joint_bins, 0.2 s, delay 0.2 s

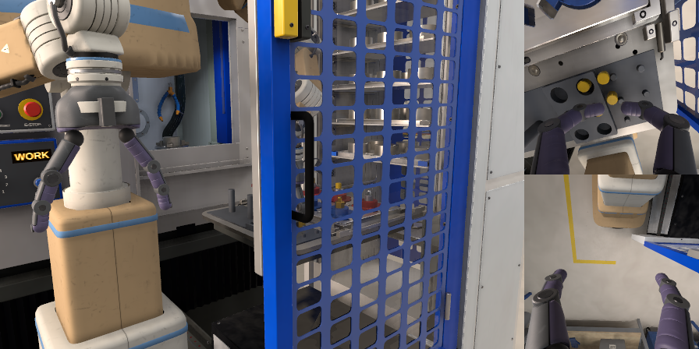R joints 21 -6 -43 94 24 -115 -69, 340 -65 183, 0 0 -100, 0 100 0, 126, tips 0 -74 146, 0 74 147. L joints -11 66 -44 108 -40 -38 -97, 125 410 30, 0 0 -100, 97 -25 0, 20, tips 0 20 129, 0 -17 129. Torso joints 736. Base. Camera 833 -186 304, -80 58 -17, 59 81 -2

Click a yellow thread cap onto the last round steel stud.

128 128 128 128 128 128 128 255 128 128 128 128 128 128 129 125 127 124 130 129 125 51 128 128 128 128 128 128 128 128 128 128
